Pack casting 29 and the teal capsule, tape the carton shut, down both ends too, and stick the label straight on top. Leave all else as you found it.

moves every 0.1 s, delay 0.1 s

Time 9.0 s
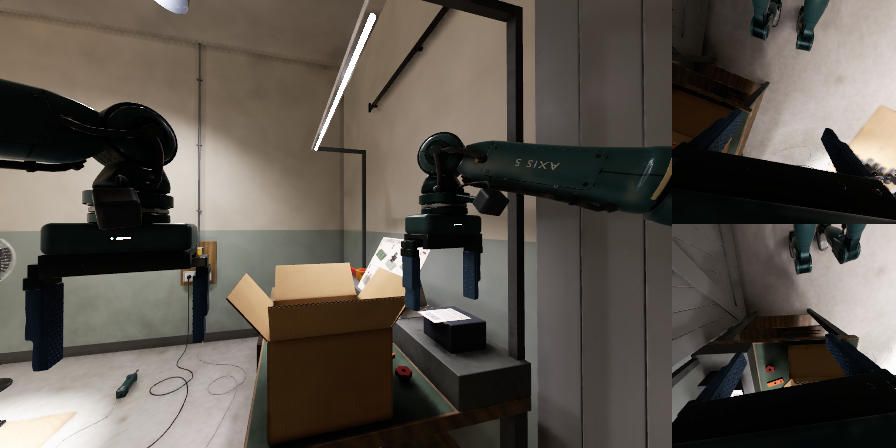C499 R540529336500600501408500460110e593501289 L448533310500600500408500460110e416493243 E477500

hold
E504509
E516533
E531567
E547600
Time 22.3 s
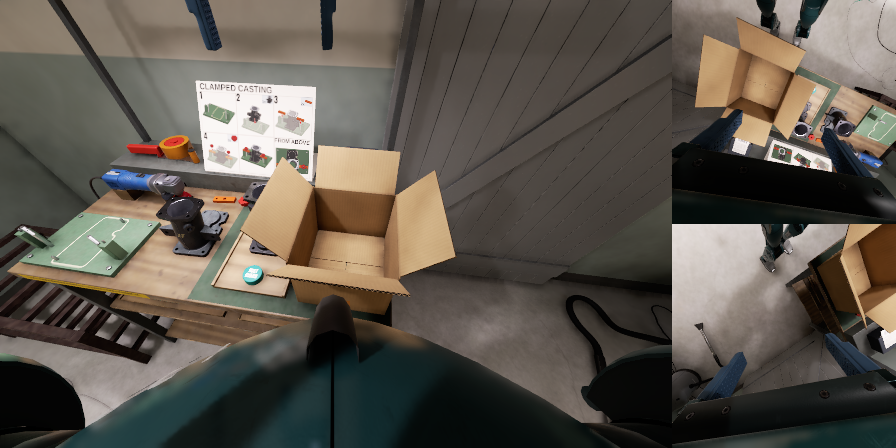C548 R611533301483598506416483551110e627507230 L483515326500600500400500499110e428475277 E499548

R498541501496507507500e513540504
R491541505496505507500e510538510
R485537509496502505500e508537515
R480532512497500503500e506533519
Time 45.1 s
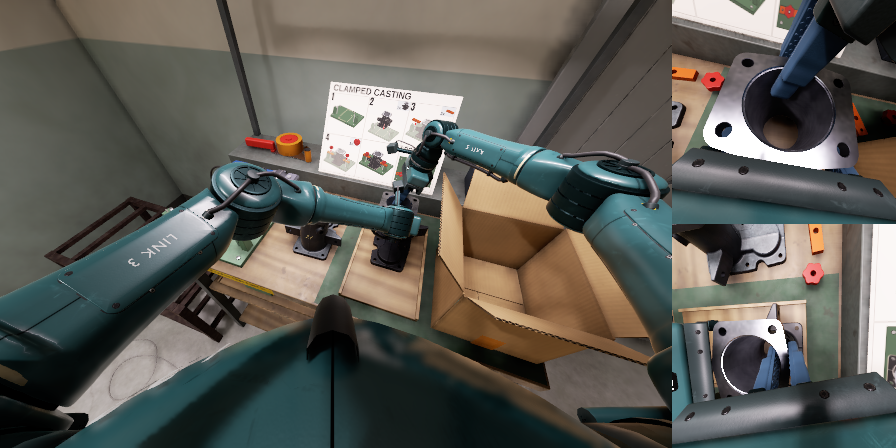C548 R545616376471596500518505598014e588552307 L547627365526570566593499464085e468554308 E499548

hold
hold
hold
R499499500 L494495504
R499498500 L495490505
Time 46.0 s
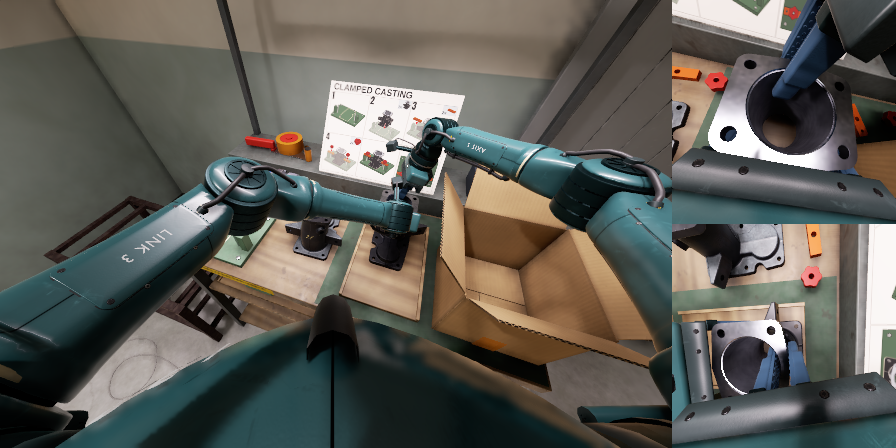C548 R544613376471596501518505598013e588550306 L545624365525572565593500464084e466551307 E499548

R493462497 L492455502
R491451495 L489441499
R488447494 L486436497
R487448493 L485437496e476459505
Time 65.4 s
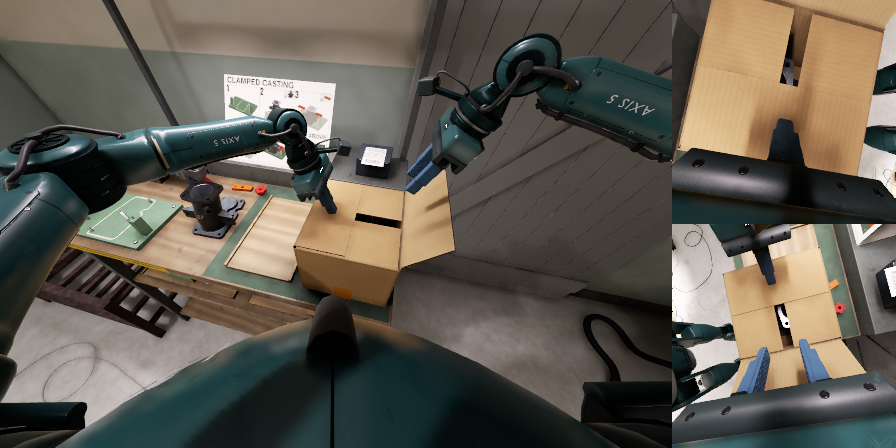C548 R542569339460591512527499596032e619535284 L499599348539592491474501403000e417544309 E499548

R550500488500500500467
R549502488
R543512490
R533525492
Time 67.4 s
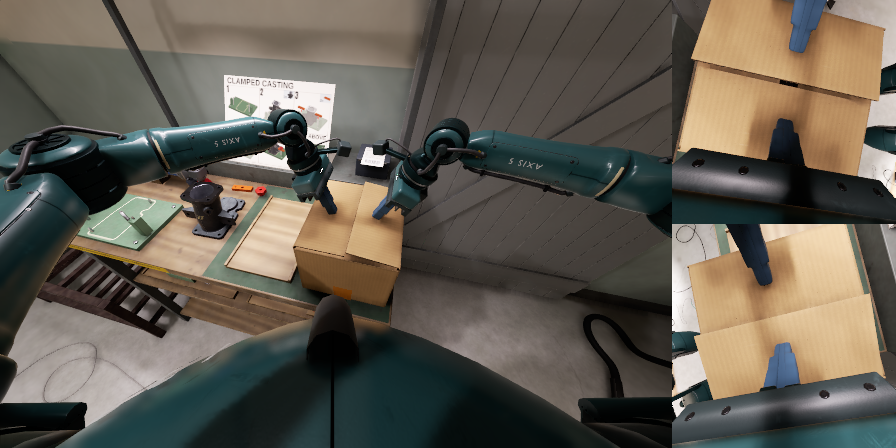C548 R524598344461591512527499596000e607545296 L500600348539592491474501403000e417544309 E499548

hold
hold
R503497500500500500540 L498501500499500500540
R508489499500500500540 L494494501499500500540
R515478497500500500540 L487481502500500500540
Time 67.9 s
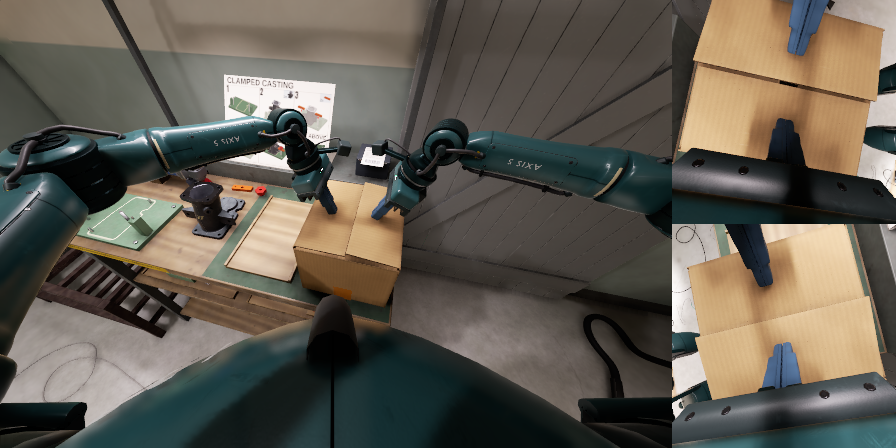C548 R524595344460591512527499596009e608544295 L499598348539592490474501403009e416543309 E499548

R518467494499499500540 L482469503500500500540
R518454495499500500540 L481454504500500500540
R516445497500499500535 L485446505500499500540
R511444501502497499500 L496444509500495499540
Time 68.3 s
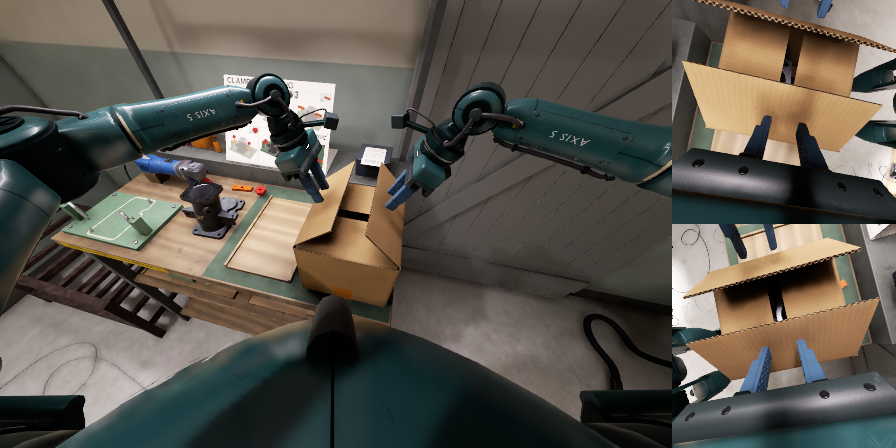C548 R531577342460591512526499597045e613537290 L492580350539592491475502403045e412536307 E499548

R506450506504492497500e495478503 L508451513500489497540
R503468514508484494500e490484508 L522471520500480494540
R502488520511476492500e487492511 L531493526500473493540
R501499523512472491500e486496512 L535504529501470492539e517497506
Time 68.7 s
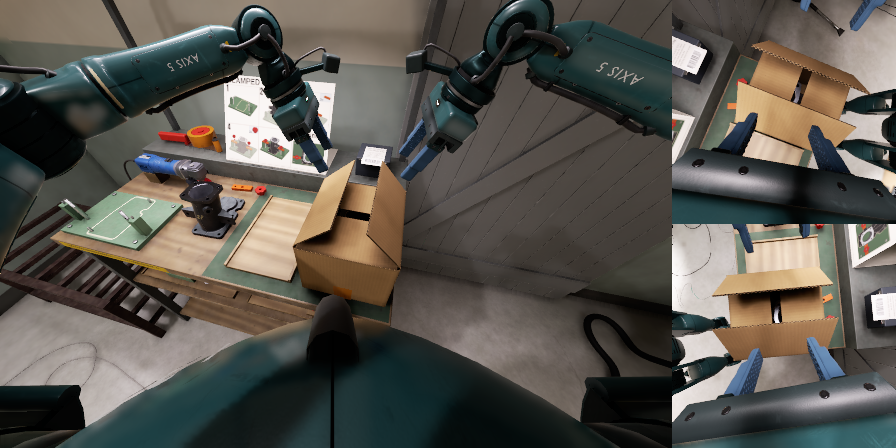C548 R533562346464592513504487599062e609530293 L500567357546589502501502400081e417530309 E499548

R501499524513471491500 L535505529501470492500
R501498522512471490500 L529504524501474493500
R500499520511472490500 L523503518501480494500
R500499520511472490500 L513502511501488496500
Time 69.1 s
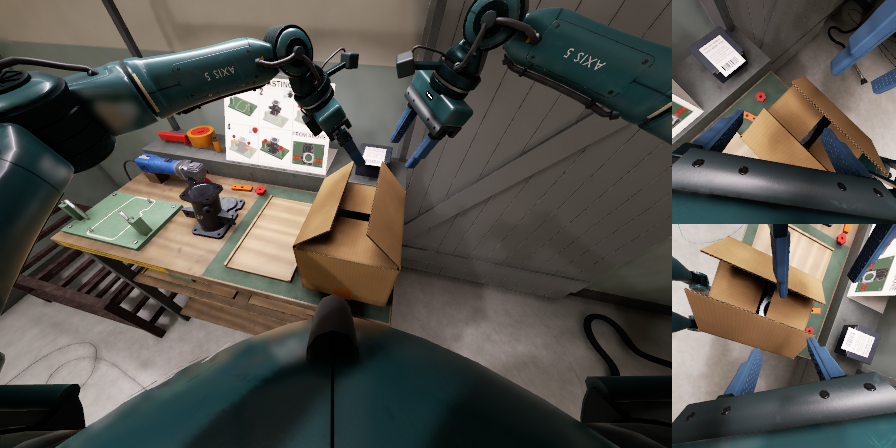C548 R534562356472595516461474588062e603529298 L512568367550584521538501407110e424529311 E499548

R501498518510473490500
R501498511506483494500
R500500504502493498500
hold
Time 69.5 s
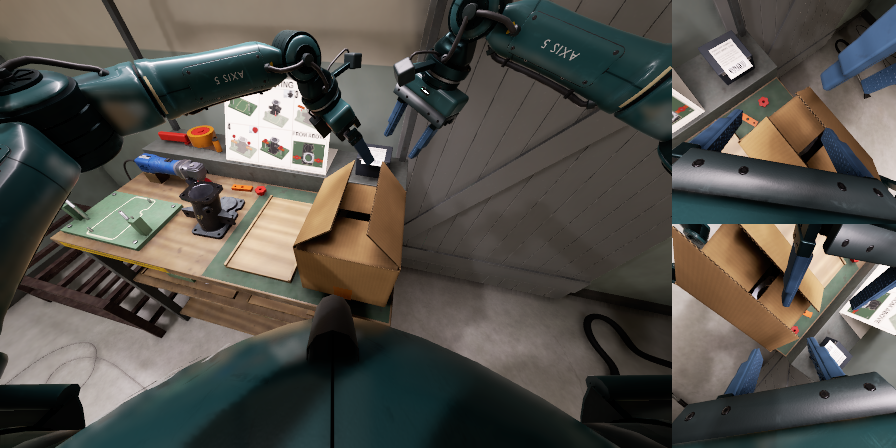C548 R534561361476595518437471572062e599528301 L513569368551583523542500409110e425529311 E499548

hold
R500500500 B500500501
L500500500 B498496510
B496490527
B494484544
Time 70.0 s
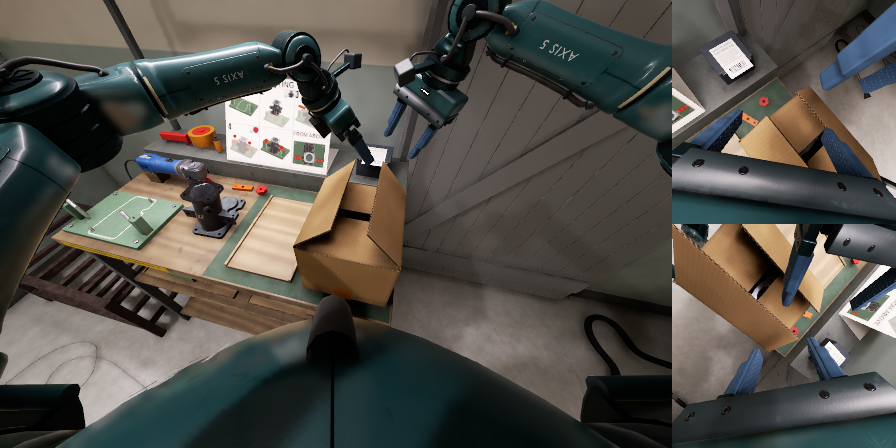C548 R534561361476595517437471572062e599529301 L513569368551583523541500409110e425529311 E499548

B492479557
B491477562
B492477561
B493481551
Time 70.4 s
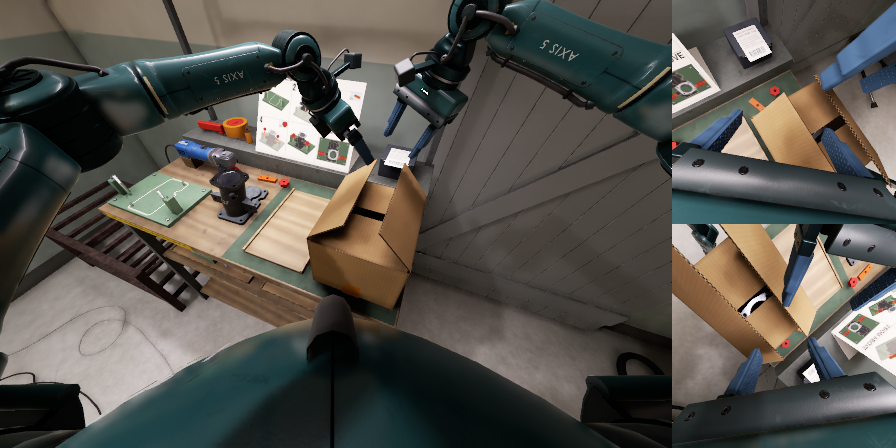C548 R534561361476595517437471572062e599529303 L513569368551583524541501409110e424529309 E499548

B495486536
B497494518
hold
B502503499
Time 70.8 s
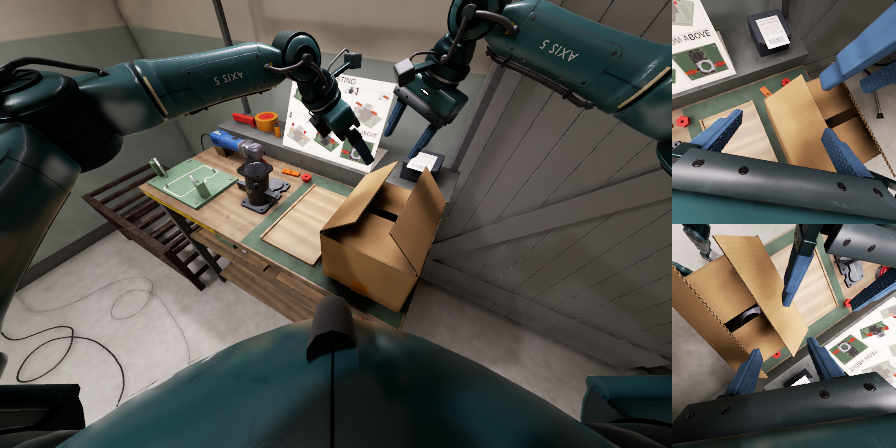C548 R534561361476595517437471572062e599529301 L513569368551583524541501409110e424529311 E499548

B504505500
B506507502
B507509502
B508511503
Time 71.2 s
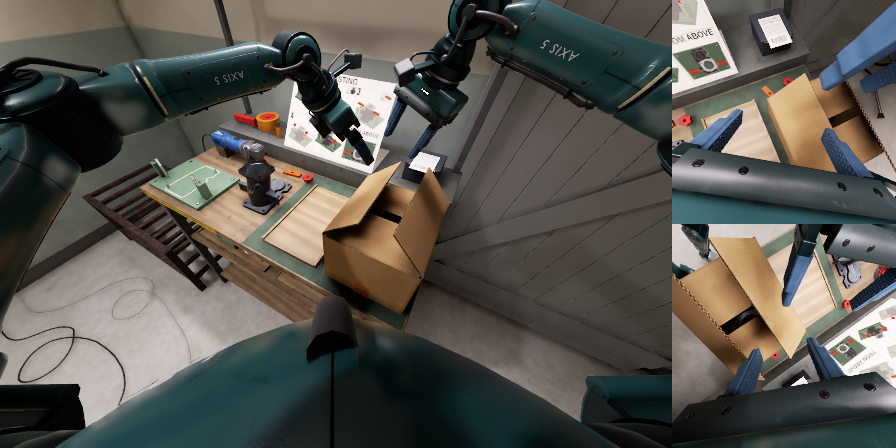C548 R534561361476595517437471572062e598529301 L513569368550583523541501409110e424529311 E499548

B509513503
B511515503
B513517504
B514519504
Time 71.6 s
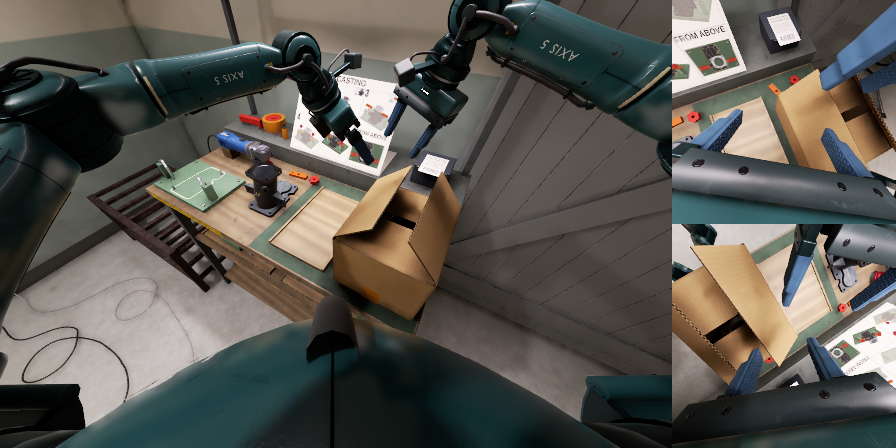C548 R534561361476595517437471572062e598529302 L513569368550583524541501409110e423529311 E499548

B515521505
B516523505
B518525506
B519527506
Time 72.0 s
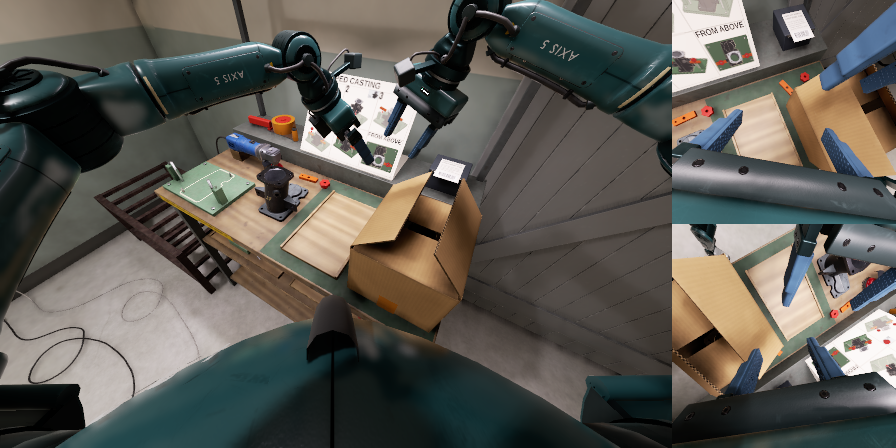C548 R534561361476595517437471572062e597529302 L513569368550583524541501409110e423529312 E499548

B520528506
B522529506
B523531507
B524533507
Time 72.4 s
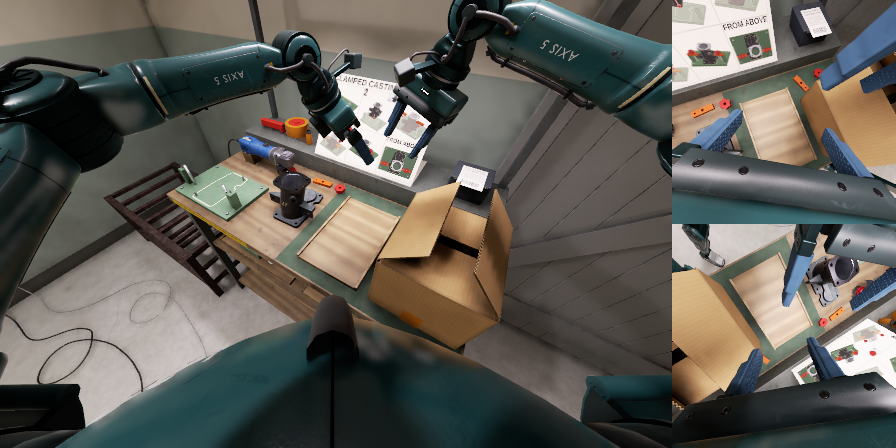C548 R534561361476595517437471572062e597529303 L513569368551583524541501409110e423529312 E499548

B524534508
B525535508
B526537508
B527537508
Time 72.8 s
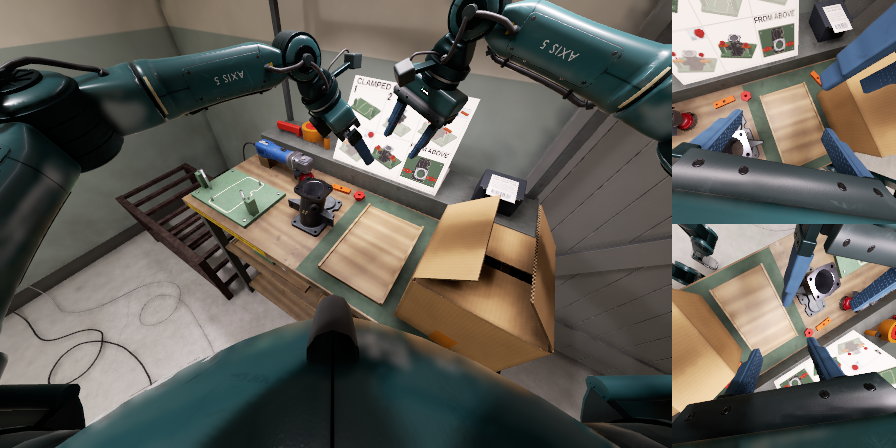C548 R534561361476595517437471572062e597529303 L513569368550583524541501409110e422529312 E499548

B527538508
B528539509
B529540509
B529540509
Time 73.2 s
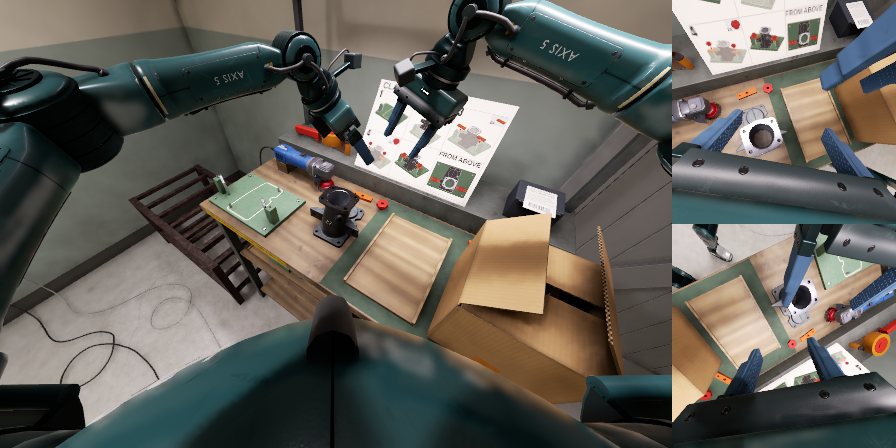C548 R534561361476595517437471572062e599529301 L513569368550583524541501409110e424529311 E499548

B529541509
B530541509
B530541509
B530541509
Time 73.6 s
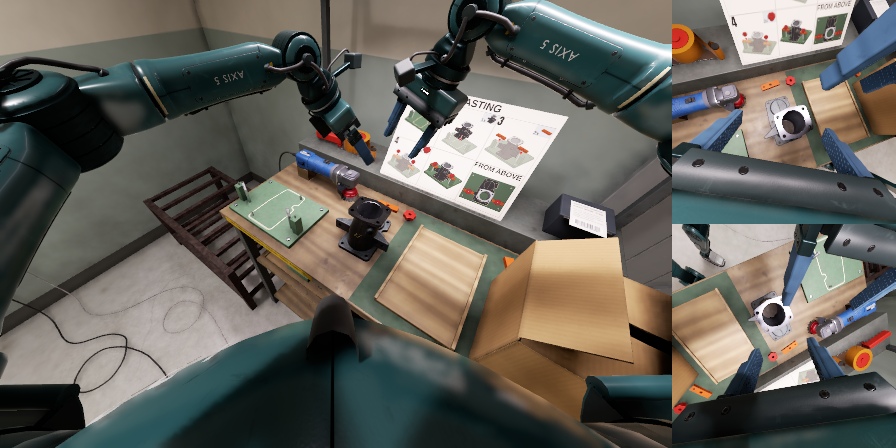C548 R534561361476595517437471572062e597529303 L513569368551583524541501409110e422529312 E499548

B529542509
B530542509
B530542509
B530541509
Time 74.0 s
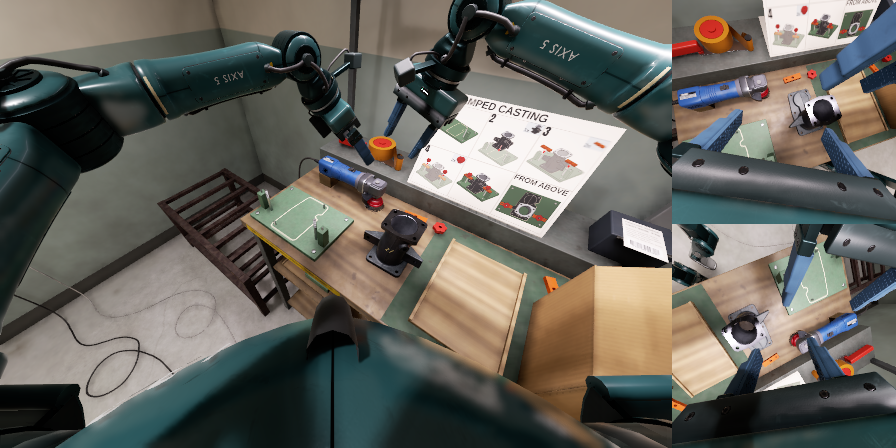C548 R534561361476595517437471572062e597529303 L513569368551583524541501409110e422529312 E499548

B529541509
B529540509
B529540509
B528539509
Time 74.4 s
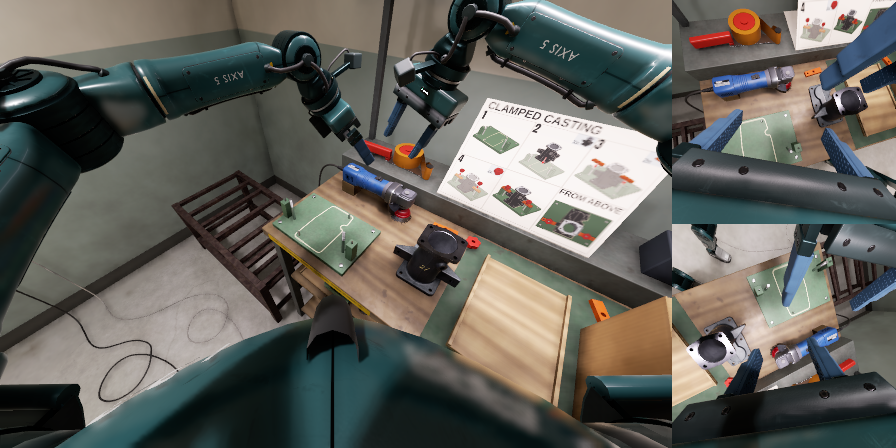C548 R534561361476595517437471572062e597529303 L513569368551583524541501409110e422529312 E499548

B527539509
B527537508
B526536508
B526535508
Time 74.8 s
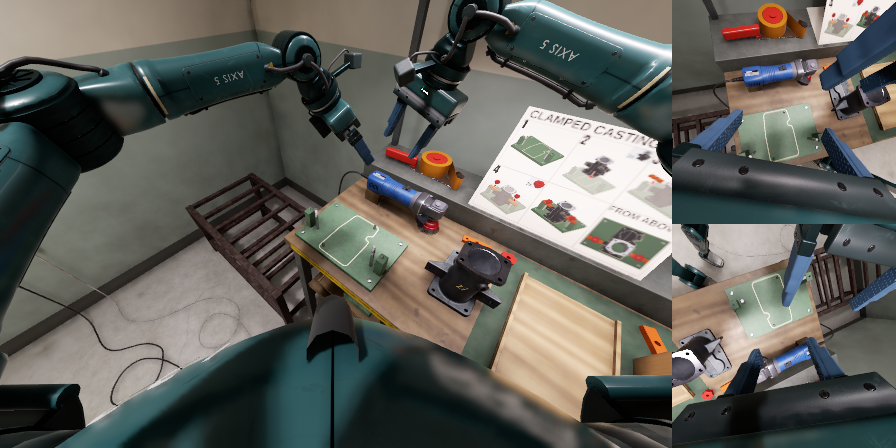C548 R534561361476595517437471572062e599529301 L513569368551583523541501409110e425529311 E499548

B524534508
B524533507
B523531507
B521530506
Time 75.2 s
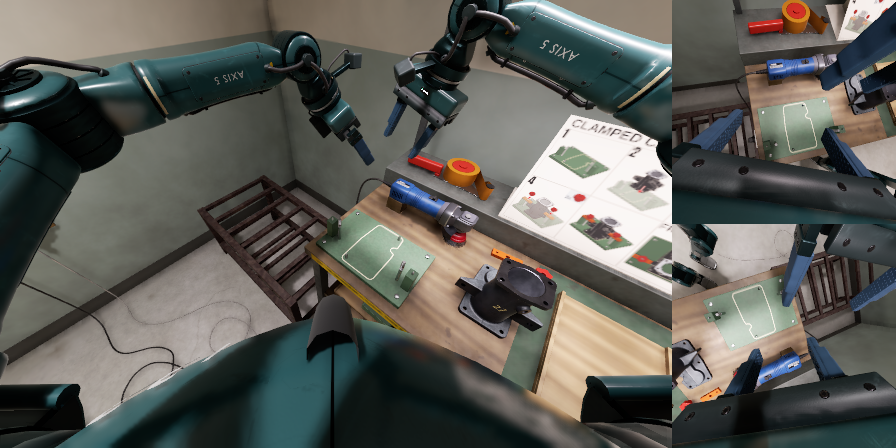C548 R534561361476595517437471572062e599529301 L513569368551583523541500409110e425529311 E499548

B520528506
B519527506
B518525506
B517523505
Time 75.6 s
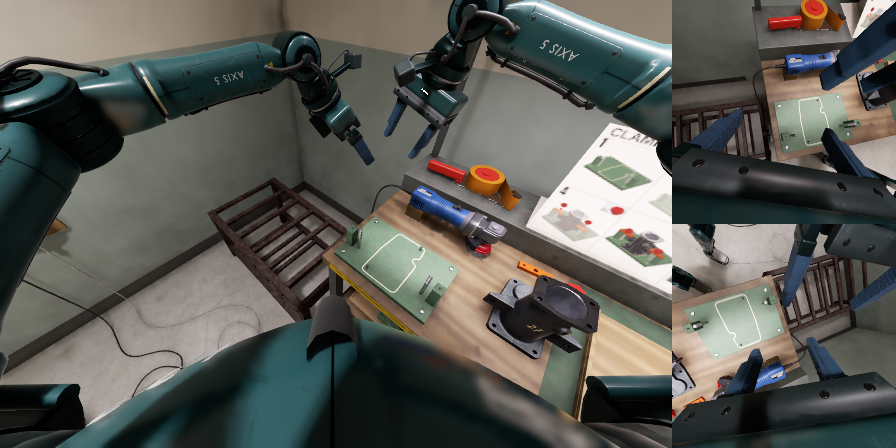C548 R534561361476595517437471572062e599529301 L513569368551583523541501409110e425529311 E499548

B516521504
B514519504
B512517504
B511515504
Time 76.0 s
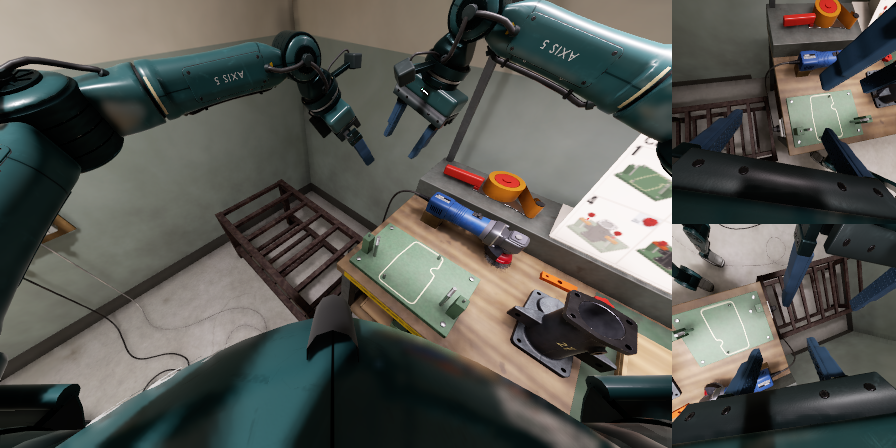C548 R534561361476595517437471572062e598529301 L513569368551583523541500409110e424529311 E499548

B510513503
B508511502
B506509502
B505507502
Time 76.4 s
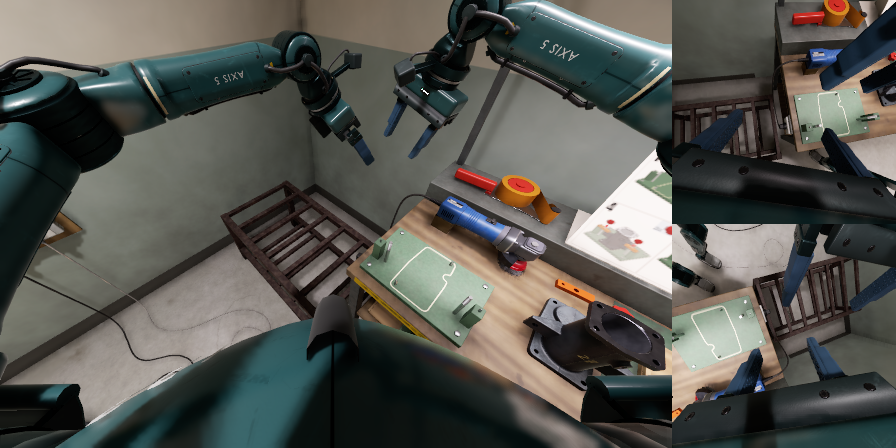C548 R534561361476595517437471572062e599529301 L513569368551583523541500409110e424529311 E499548

B504505501
hold
hold
hold
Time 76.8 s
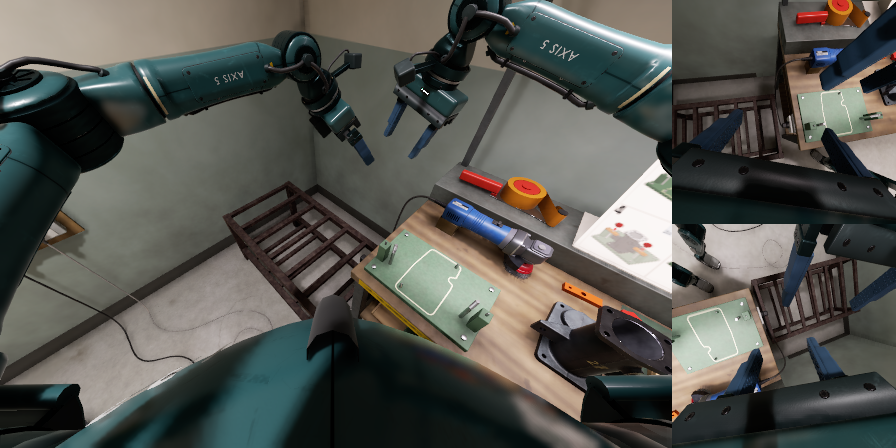C548 R534561361476596517437471572062e599529301 L513569368551583523541500409110e425529310 E499548

hold
hold
E499500
E485496
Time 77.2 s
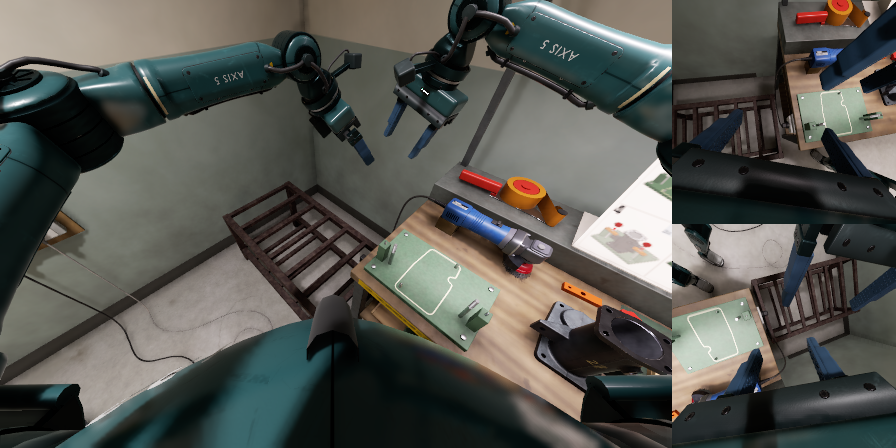C548 R534561361476595517437471572062e599529301 L513569368551583523541501409110e425529311 E499548

E458490
E423481
E391474
E370468
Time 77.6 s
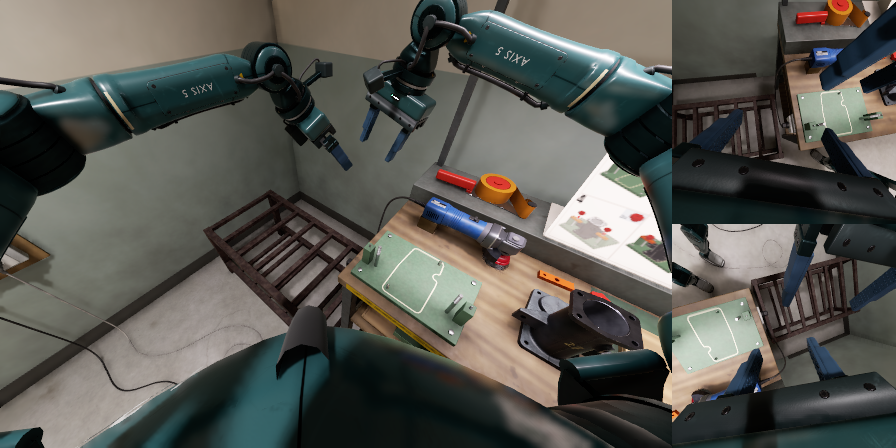C546 R516562364474595514428471563062e588529314 L494569369547583530554501416110e414529299 E491546

E365467
E375469
E399476
E434484
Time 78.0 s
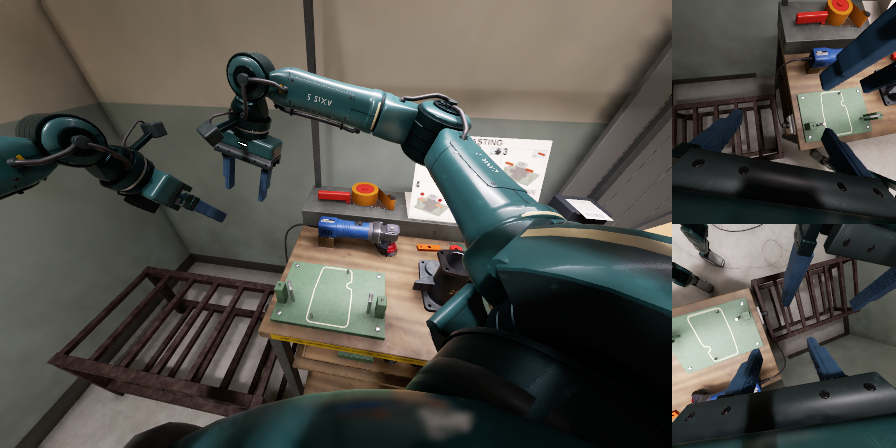C538 R444565352470595498406471516062e532532347 L423572344524583550590501456110e391532243 E460539

hold
hold
hold
hold
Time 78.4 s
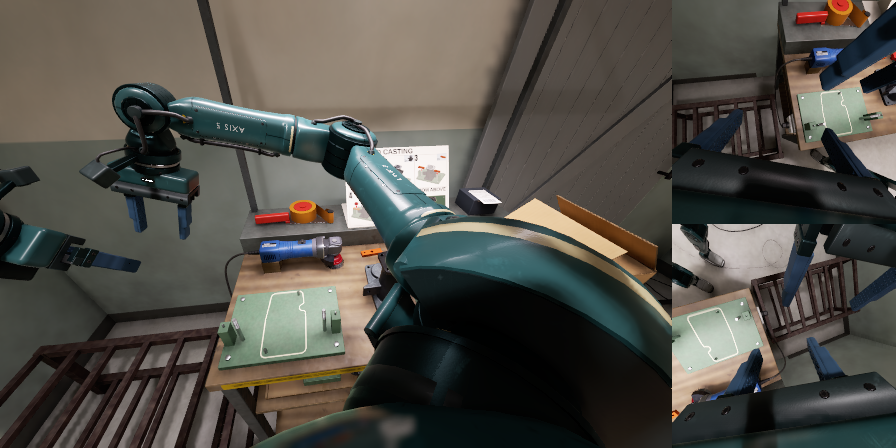C535 R418566335471595491405471494062e505533351 L399573324512583554597501477110e391533218 E447535

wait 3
B501498506
B503495520
B505492537
B508489551
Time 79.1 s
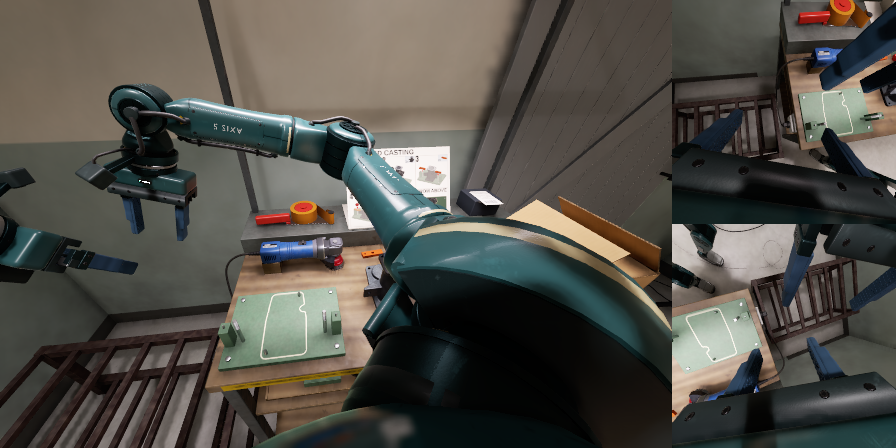C535 R417566335471595491405471494062e504533351 L399573323512583554597501478110e391533218 E447535

B510486563
B511485569
B511485570
B510486567
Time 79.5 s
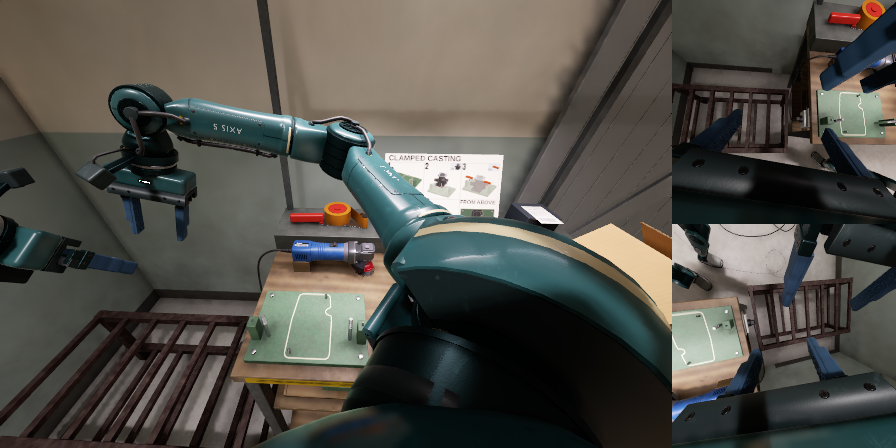C535 R417566335472595491405471494062e501533351 L399573323512583554597501478110e391533216 E447535

B509487560
B507490548
B505492534
B502496517
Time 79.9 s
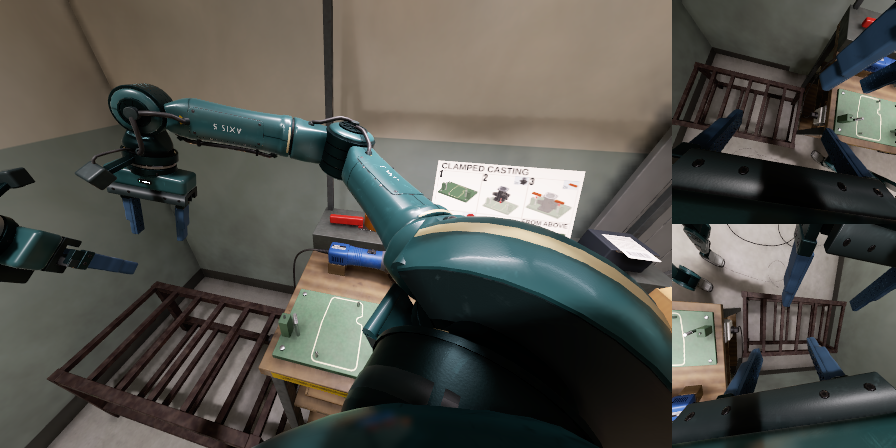C535 R417566335472596491404471494062e503533351 L399573323512583554597500478110e391533217 E447535

hold
hold
hold
hold
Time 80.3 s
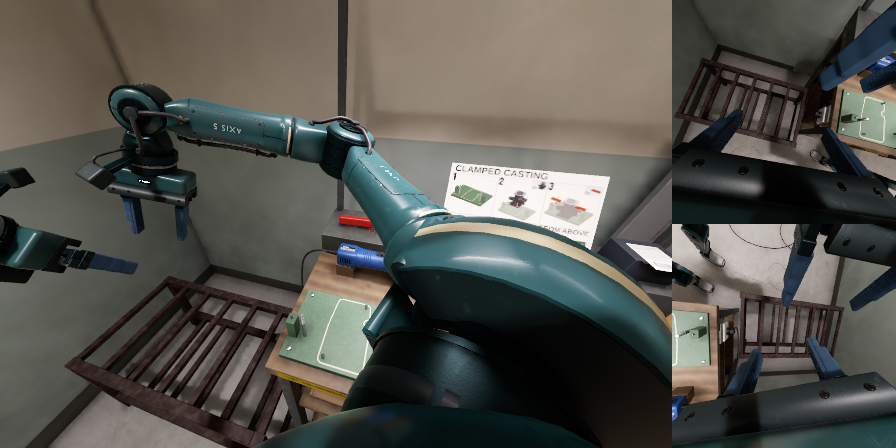C535 R417566335472595491405471494062e504533351 L399573323512583554597501478110e391533218 E447535

R507503517499507502493
R515507534498515504500
R523509545497521505500
R527510549496523505500
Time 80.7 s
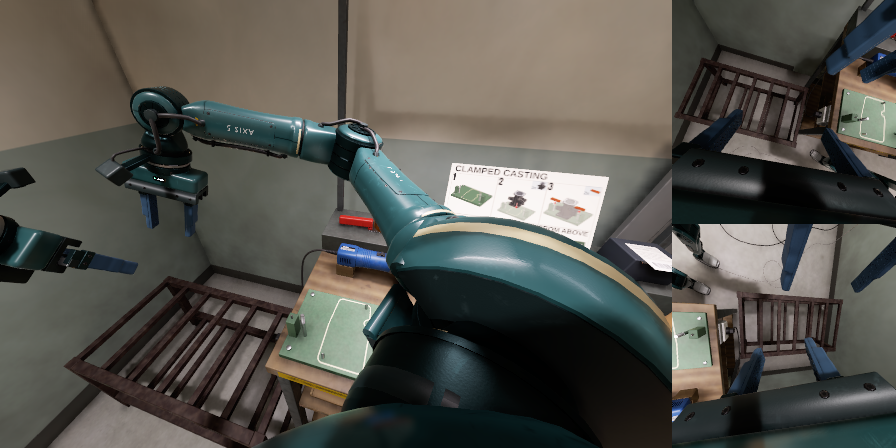C535 R421568344467594494406467508055e514536354 L399573323512583554597501478110e391533218 E447535

R531511550496524505500
R534511550497524505500
R537511548497523504500
R539511546497523504500
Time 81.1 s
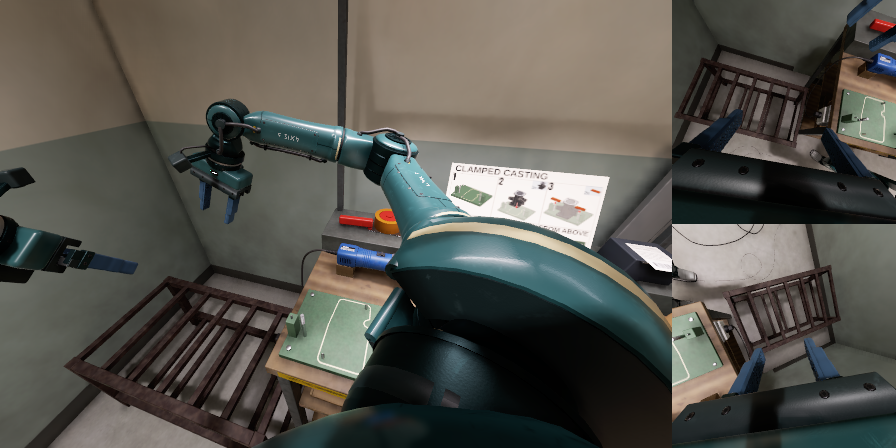C535 R435572365459591502417462541055e532540356 L399573323512583554597501478110e391533218 E447535

R541511543497523505500
R544510541498522505500
R547510538498522504500
R549510536498522504500
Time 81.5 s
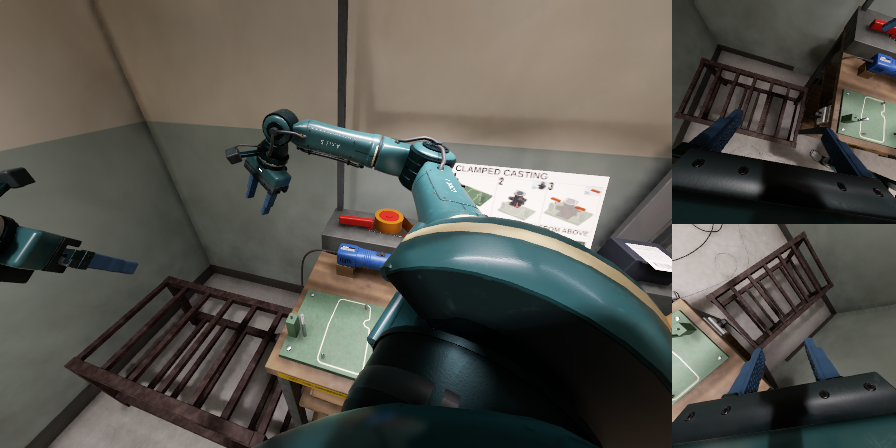C535 R453577383455588512438459567055e550543353 L399573323512583554597501478110e391533218 E447535

R550510534498522504500
R551509531499522504500
R555508528499522504500
R556507525499521505500
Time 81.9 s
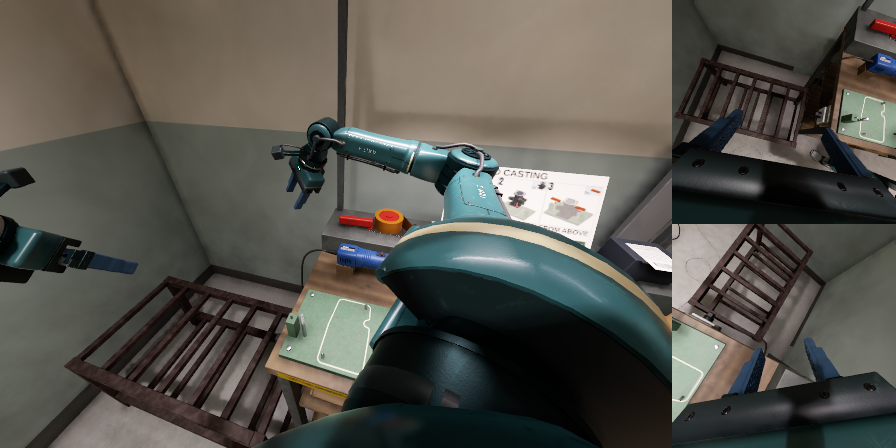C535 R472580396455586523462458583055e562544349 L399573323512583554597500478110e391533218 E447535

R557507523500521505500
R557507519500520504500
R559505516500520504500e533499475
R559505515500520504500e529501475
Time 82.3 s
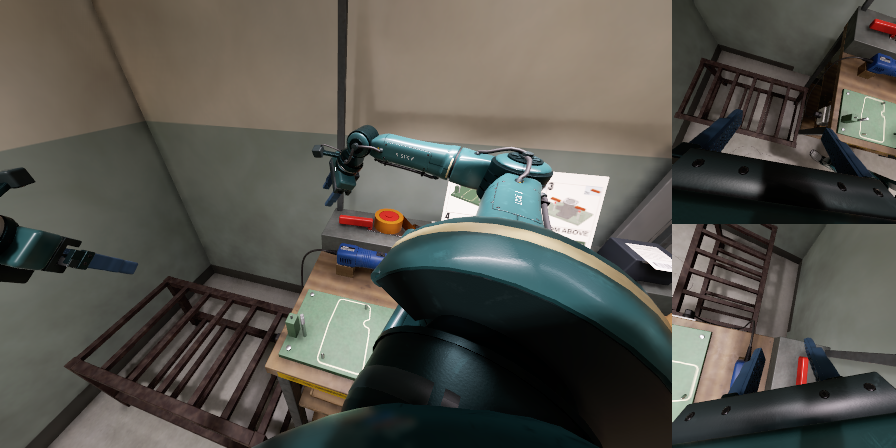C535 R496583406458583536493457590055e577543339 L399573323512583554597500478110e391533218 E447535

R555512517498518504500e521501481
R547521521494514504500e510500491
R530533527489508504500e492502508
R517541532486503504500
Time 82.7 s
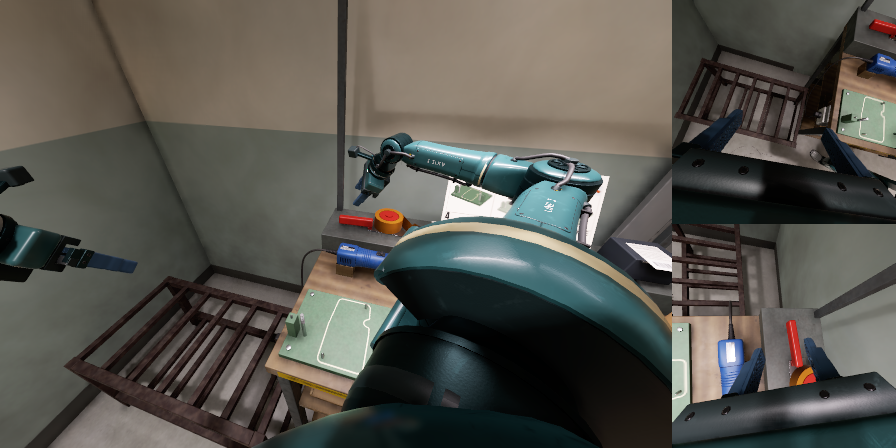C535 R521590414463583542520464591055e585543333 L399573324512583554597501478110e391533218 E447535

R509541531486501504500
R507536526487500503500
R506528520490500503500
R504521515493500502500
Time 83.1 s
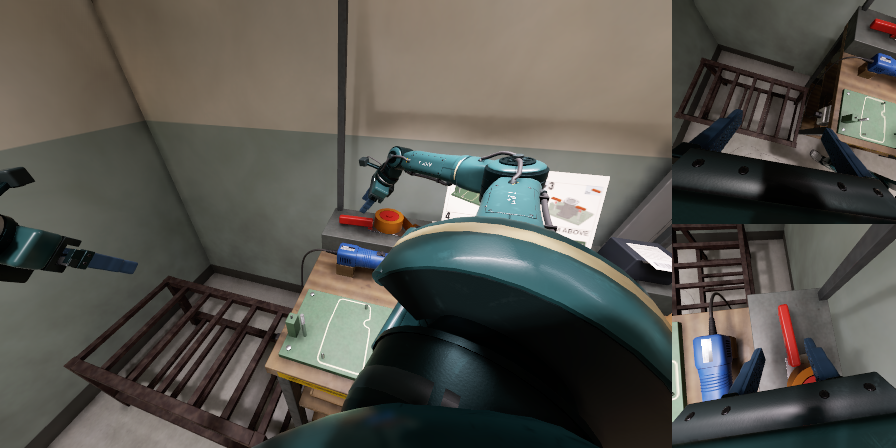C535 R525605425459587526523482596055e574545342 L399573323512583554597501478110e391533218 E447535

R502512509
R500504503499500500500
hold
hold
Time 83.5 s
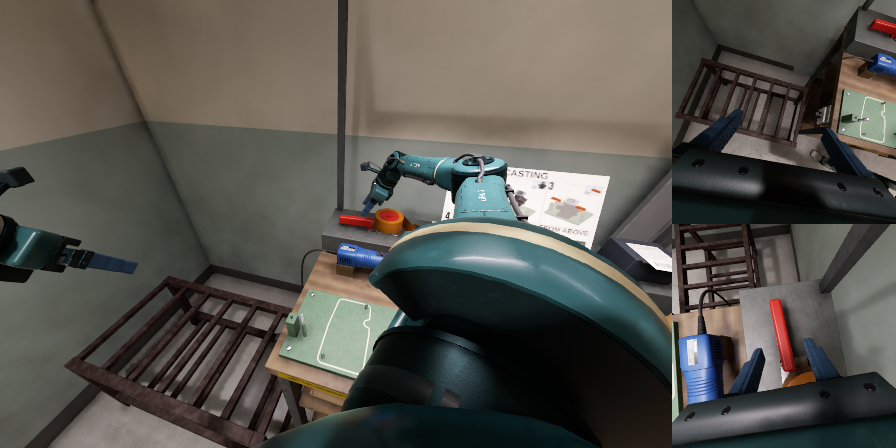C535 R526611430457588520523489597055e566547347 L399573323512583554597501478110e391533218 E447535

hold
R499513501499500500500
R499526501497500501500
R499533501
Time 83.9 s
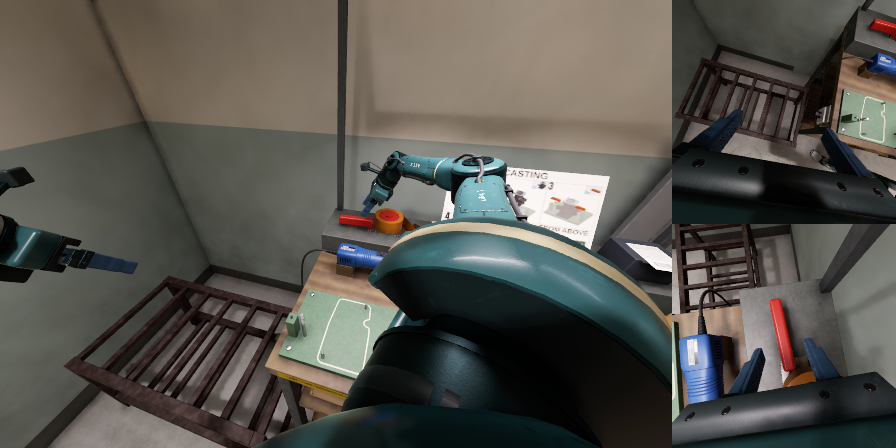C535 R525612430457588520523489597055e565547347 L399573323512583554597501478110e391533218 E447535

R499531501499500500500
R500526501
R500521501
R500517501
